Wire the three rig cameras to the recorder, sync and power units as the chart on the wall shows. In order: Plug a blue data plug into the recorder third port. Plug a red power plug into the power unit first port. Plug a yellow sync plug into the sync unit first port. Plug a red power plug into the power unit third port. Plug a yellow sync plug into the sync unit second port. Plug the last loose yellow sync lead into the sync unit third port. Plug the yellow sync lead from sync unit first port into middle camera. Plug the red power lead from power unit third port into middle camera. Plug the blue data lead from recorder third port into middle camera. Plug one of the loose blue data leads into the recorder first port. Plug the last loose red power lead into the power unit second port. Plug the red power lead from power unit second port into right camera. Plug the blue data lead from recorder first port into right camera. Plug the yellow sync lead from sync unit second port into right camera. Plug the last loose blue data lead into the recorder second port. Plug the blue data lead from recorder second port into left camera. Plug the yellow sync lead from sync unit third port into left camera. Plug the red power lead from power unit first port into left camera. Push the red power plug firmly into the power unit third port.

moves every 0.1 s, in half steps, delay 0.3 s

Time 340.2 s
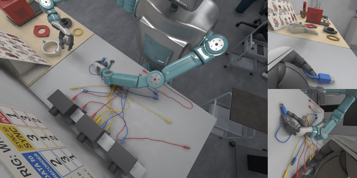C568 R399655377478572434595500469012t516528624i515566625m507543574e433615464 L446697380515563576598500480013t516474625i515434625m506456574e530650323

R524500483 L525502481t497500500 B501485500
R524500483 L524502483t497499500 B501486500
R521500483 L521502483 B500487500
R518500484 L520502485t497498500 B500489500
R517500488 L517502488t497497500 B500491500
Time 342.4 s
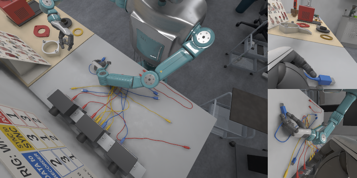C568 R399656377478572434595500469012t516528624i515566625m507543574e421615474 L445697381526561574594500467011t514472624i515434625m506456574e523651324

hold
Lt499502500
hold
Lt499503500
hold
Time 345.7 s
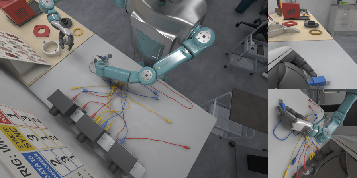C568 R399656377478572434595500469012t516528624i515566625m507543574e421615474 L446697388530574560589500455010t516471625i515436626m506456574e519647326

Lt500494498i501506498
L500502500t500485494i502514494m500500497
Lt501478491i504520491
Lt500485495i502513495m500500497
Lt500490497i501510497m500500497
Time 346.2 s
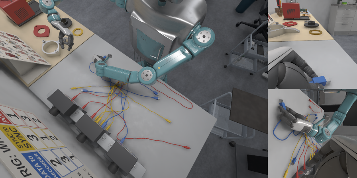C568 R399656377478572434595500469012t516528624i515566625m507543574e421615474 L446697388530574560589500455004t516468625i516441626m506456574e519647326

Lm500500497
Li501511496m500500497
Lm500500497
hold
Lm500500497
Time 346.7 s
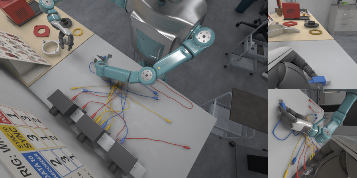C568 R399656377478572434595500469012t516528624i515566625m507543574e421615474 L446697388530574560589500455002t516466624i516441626m506456569e519647326

hold
Lm500500497
hold
L500496500
L500492500
L500484500
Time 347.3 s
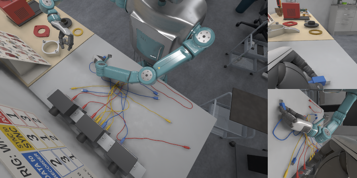C568 R399656377478572434595500469012t516528624i515566625m507543574e421615474 L446697388530574560589500455002t516466624i516441625m507456564e519647326

L500474500
L500466500
L500464500
L500476500
hold
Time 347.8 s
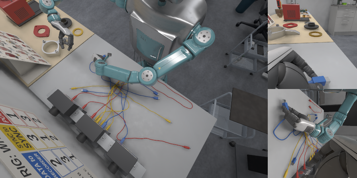C568 R399656377478572434595500469012t516528624i515566625m507543574e421615474 L446693388530574560589500455002t516466624i516441625m507456563e519645325

L500498500
hold
L502500496500498500500t501488496i502513495m500499499
L501498479502488501500t502483494i503517493
L504496455501476503500t502482494i503518493
L507494435501458503500
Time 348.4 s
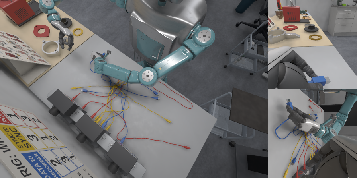C568 R399656377478572434595500469012t516528624i515566625m507543574e421615474 L446688388530574560589500455002t516466624i516441625m507456563e519643323

L510494423503446504500e566480416
L512492428505448504500
L511494439505456504500e544460445
L511496448504460502500e539474459
L516496443504460502500e559524468
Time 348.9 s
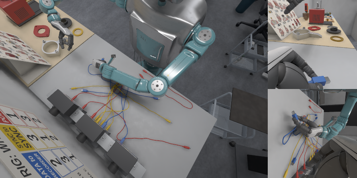C568 R399656377478572434595500469012t516528624i515566625m507543574e421615474 L447687375510574566598502482002t516466624i516442625m507455562e530640308

L518496433505456503500e582570477
L523496423503452504500
L533498416503446504500t503480493i504520492
L545498415503442504500t503476490i504524489
L561500418502438505500t503472488i504527487
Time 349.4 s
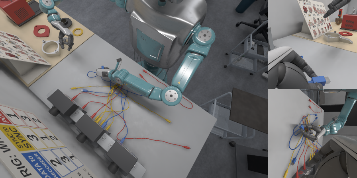C568 R399656377478572434595500469012t516528624i515566625m507543574e421615474 L450686357478571567596505526002t516466624i516442625m507455562e545642297

L571498425502438505500t504469486i502531484e601562526
L578498433505442504500t506466483i504534480e594546527
L581500441503448504500t508463480i507537478e587534526
L584502445503452504500e583526526
L584502445503454504500i508536478e579516524
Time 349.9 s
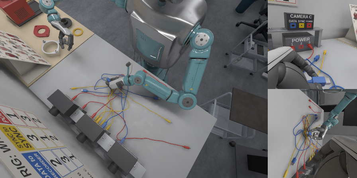C568 R399656377478572434595500469012t516528624i515566625m507543574e421615474 L462685337447569549573507568001t514465624i517442625m507455562e572662300

L582504444501456503500e574506522
L579504440501456503500e568500521
L576506438503456504500e559498519
L573506435504454502500e549498519
L567506432504448502500e532506522
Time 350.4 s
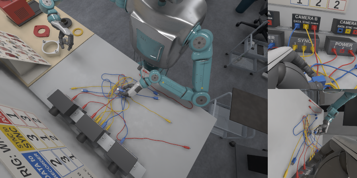C568 R399655377478572434595500469012t516528624i515566625m507543574e421615474 L486684318427565520532507594001t517465624i516442625m507455562e594667306

L564506431503442504500e516514523
L558506430503438504500e496522522
L552506427503436504500e481526522
L548506427505436504500t502464481e471526519
L541506433505442504500e467524513
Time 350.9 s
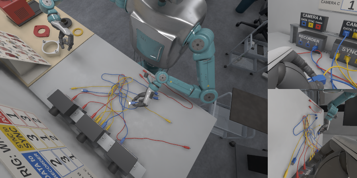C568 R399656377478572434595500469012t516528624i515566625m507543574e421615474 L504685299423562485485505599001t519465624i516442625m507455562e606667311

L532506442504456502500e473516505
L523504456502470501500e482506500
L513502477t501467484i507534481
Lt500474488i506528486m500500499
L500502500499498497500t498481493i504521491m500499498
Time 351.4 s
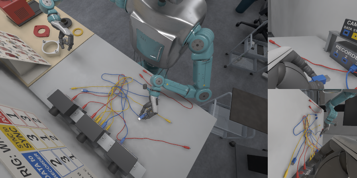C568 R399656377478572434595500469012t516528624i515566625m507543574e421615474 L515686281435561454442500582001t519465624i516442625m507455562e602673315

Lt498484494i504518492m500500499
L497500501500500500500
Lm500500501
L500500500
hold
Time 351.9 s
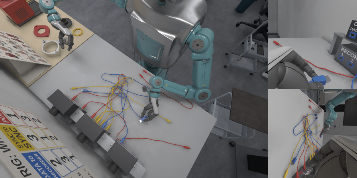C568 R399656377478572434595500469012t516528624i515566625m507543574e421615474 L517686278439561449437501577002t517466624i518442625m507454561e600673315

Lt504482494
hold
hold
Lt506482494i499518493
hold
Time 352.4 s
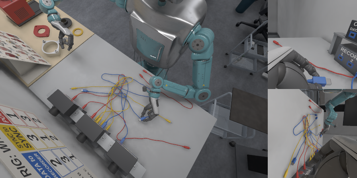C568 R399656377478572434595500469012t516528624i515566625m507543574e421615474 L517686278439561450437500577002t514466624i520442625m507454562e600673315

hold
hold
hold
hold
L498502481499498497500
